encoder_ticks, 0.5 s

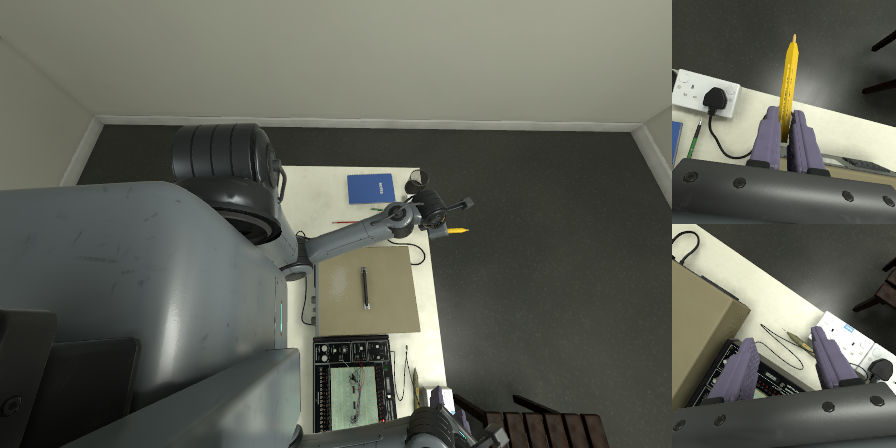R joints -5 -8 -13 119 76 -94 76, 415 -153 295, 36 30 -88, 64 -77 0, 56. L joints -2 -9 12 108 2 -76 163, 510 293 270, 49 0 -87, -1 -100 0, 13. Torso joints 663. Base. Camera 164 56 990, 3 36 -93, 100 -7 0
1994,1958,1895,3398,2914,974,2912,56,2031,1951,2190,3281,2068,1181,3903,13,663,0,0,2048

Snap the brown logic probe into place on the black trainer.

1994,1956,1897,3398,2913,974,2909,56,2031,1953,2187,3281,2070,1180,3904,0,663,0,0,2047
